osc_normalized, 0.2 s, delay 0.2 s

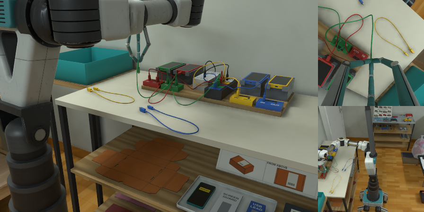R 607 53 144, 0 0 -100, -10 100 0, 1, tips 0 -5 200, 6 5 201, -5 4 201. Base. Camera -380 -700 403, 78 51 -36, 55 -84 0

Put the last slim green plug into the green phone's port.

[-0.012, 0.007, -0.172, 0.000, 0.000, 0.000, 0.86, 0.000, 0.000, 0.000, 0.000, 0.000, 0.000, 0.000, 0.000, 0.000, 0.000, 0.000, 0.000]
